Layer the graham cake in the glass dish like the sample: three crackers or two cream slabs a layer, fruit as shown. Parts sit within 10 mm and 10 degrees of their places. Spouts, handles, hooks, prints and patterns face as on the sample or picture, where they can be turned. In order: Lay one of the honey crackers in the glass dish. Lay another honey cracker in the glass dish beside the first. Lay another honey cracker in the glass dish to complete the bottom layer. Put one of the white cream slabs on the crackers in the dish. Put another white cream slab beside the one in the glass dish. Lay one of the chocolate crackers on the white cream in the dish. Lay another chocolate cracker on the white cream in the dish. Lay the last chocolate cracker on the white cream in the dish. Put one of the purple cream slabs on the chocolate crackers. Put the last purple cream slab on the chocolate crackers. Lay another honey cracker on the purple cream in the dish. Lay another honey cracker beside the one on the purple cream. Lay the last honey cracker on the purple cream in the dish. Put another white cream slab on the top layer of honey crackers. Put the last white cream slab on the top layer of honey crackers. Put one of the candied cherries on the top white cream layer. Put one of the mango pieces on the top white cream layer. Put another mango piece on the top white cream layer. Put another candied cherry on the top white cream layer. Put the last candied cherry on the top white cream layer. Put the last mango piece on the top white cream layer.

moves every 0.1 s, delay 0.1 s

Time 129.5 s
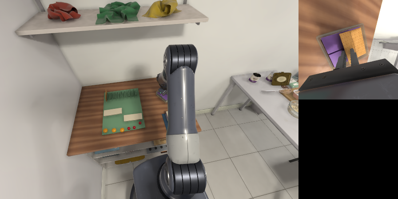C550 R539678412525590535569458559015e528559338 E484550

R493499493
hold
hold
hold
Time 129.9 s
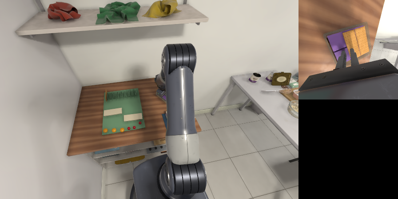C550 R536678410525590535569458559015e526558337 E484550

hold
R496489499500500501500
R489480498500501502500
R470483498499504504500
R451493498498507506500
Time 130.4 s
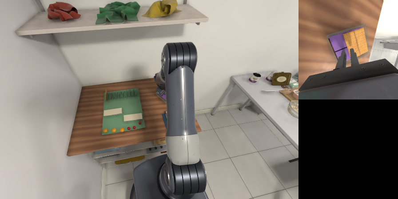C550 R534674410524591535570459558015e525556335 E484550

R440497498498508507500
R438498497498508507500
R439499497498508507500
R439499497498508508500
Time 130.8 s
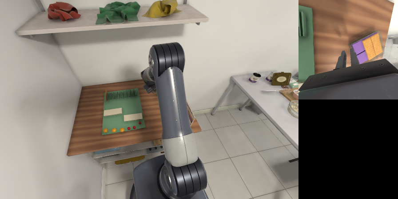C550 R510672409520594529580467551015e514557334 E484550

R439498498498508508500
R438498497498508508500
R438497497498508508500
R439497497498508508500
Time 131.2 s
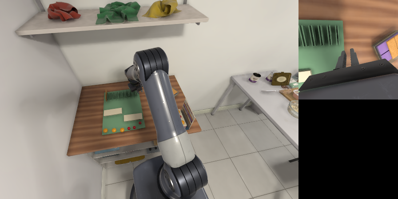C550 R479672408512596524589479540015e500563334 E484550

R439498498498508508500
R439498498498508508500
R438497498498508508500
R438498498498508508500
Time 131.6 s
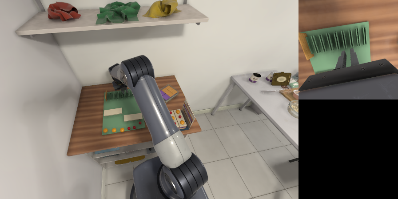C550 R455671407505598520595489530015e492569334 E484550

R441501498498507507500
R446504498499505505500
R457506498
R470506498500501502500
